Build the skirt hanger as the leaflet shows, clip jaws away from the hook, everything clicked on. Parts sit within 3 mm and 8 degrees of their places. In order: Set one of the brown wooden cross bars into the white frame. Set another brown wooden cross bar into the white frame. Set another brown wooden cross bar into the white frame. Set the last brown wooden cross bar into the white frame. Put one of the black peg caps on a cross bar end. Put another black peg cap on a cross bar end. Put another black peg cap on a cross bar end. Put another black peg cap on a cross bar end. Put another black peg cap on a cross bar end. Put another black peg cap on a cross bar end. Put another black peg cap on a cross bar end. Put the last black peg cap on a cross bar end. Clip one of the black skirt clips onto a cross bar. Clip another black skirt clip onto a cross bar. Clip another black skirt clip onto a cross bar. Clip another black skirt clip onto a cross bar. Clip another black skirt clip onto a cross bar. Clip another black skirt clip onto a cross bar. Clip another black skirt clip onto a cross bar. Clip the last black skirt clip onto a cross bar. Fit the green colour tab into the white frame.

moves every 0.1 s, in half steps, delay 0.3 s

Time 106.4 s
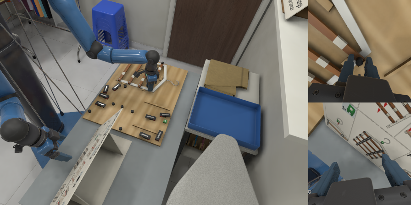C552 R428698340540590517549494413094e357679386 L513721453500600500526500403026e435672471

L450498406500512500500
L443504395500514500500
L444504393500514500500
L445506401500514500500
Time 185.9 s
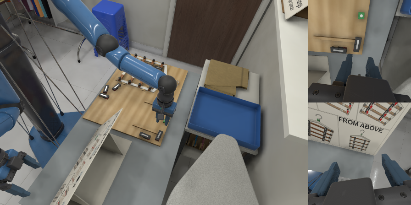C552 R411691305547588488507483402094e364682377 L528697378504600492592493460032e462635431

R500538500e501540498 L500536500e500538500
R500538500e501540498 L500538500e500540500
R500538500e501540498 L500540500e500540500
R500534500e501540496 L500534500e500540500
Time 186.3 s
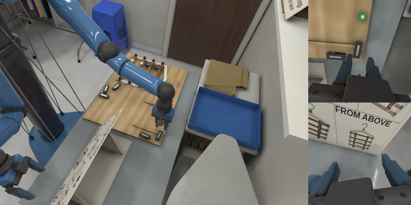C552 R411702305547588488507483402094e363693378 L528709378504600492592493460032e462646431

R500522500e503536493 L500522500e500538500
hold
hold
hold
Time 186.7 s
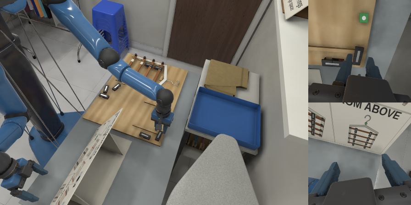C552 R411710305547588488507483402094e364700378 L528716378504600492592493460032e462653431

hold
hold
L499514502
L499528502502502501500
